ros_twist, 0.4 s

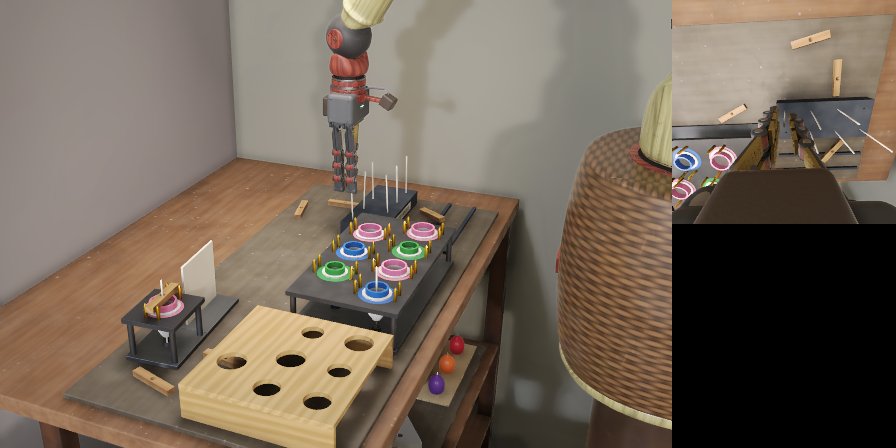R 634 -188 120, 0 1 -100, 0 -100 -1, 16. Base. Camera 89 1158 687, 36 -84 -41, -92 -39 0

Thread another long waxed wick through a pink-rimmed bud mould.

twist: {linear: {x: -0.001, y: 0.001, z: -0.006}, angular: {x: 0.00, y: 0.00, z: 0.00}}
gripper: {position: 0.016}
cmd_vel: {linear: {x: 0.000, y: 0.000}, angular: {z: 0.000}}
